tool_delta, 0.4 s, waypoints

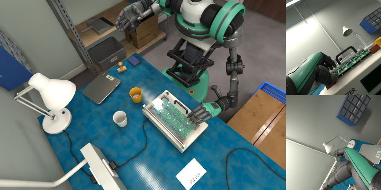R -95 403 641, 6 -9 -99, -97 21 -8, 96, tips 15 -12 123, 21 106 124, 4 106 125, -13 107 122, -28 104 102. L 183 733 304, -75 57 -34, 52 82 23, 19, tips 15 -31 124, 21 -65 126, 4 -65 126, -12 -65 122, -28 -67 110. Camera 831, -7 85 52, 100 9 0

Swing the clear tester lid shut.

R500500501 L502504496500500500499t500501500i499502498m500501500r500500500l500500500
